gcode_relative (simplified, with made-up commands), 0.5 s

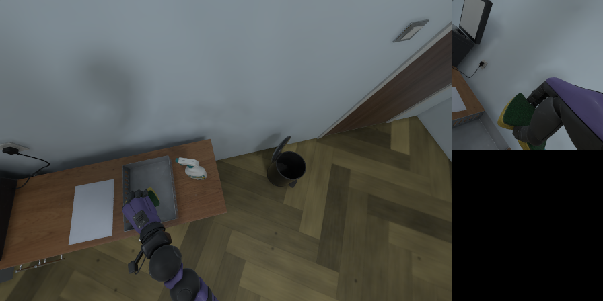R 265 307 1102, 39 42 -82, 56 60 57, 39, tips 16 14 123, 20 68 123, 4 67 123, -13 63 121, -28 63 108. Base. Camera 255 7 1701, 36 4 -93, 12 -99 0

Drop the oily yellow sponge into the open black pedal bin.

G91 G1 X0.0 Y0.0 Z0.0 A0.0 B0.0 C0.0 S23.4
M100 (base) 54.5 -146.1 -4.5
